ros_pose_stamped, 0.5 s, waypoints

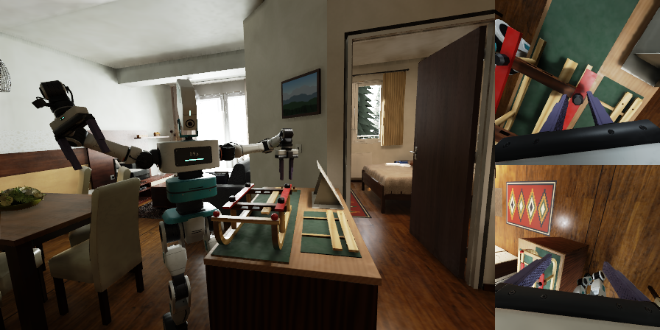R 407 -435 445, 26 32 -91, -60 -69 -42, 128. L 314 491 234, -1 -4 -100, 14 99 -4, 47. Base. Camera 1359 -335 504, -87 47 -14, 48 87 -5
right_pose: {position: {x: 0.4071, y: -0.4348, z: 0.4453}, orientation: {x: -0.916, y: 0.340, z: -0.069, w: 0.201}}
right_gripper: {position: 0.1280}
left_pose: {position: {x: 0.3137, y: 0.4914, z: 0.2337}, orientation: {x: -0.071, y: -0.997, z: 0.020, w: 0.006}}
left_gripper: {position: 0.0473}
base: {forward: 0.0000, left: 0.0000, turn_left: 0.000}

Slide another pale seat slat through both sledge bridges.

right_pose: {position: {x: 0.4070, y: -0.4348, z: 0.4453}, orientation: {x: -0.916, y: 0.340, z: -0.069, w: 0.201}}
left_pose: {position: {x: 0.3737, y: 0.5016, z: 0.2231}, orientation: {x: 0.186, y: -0.982, z: 0.035, w: -0.003}}
base: {forward: 0.0000, left: -0.0001, turn_left: 0.000}
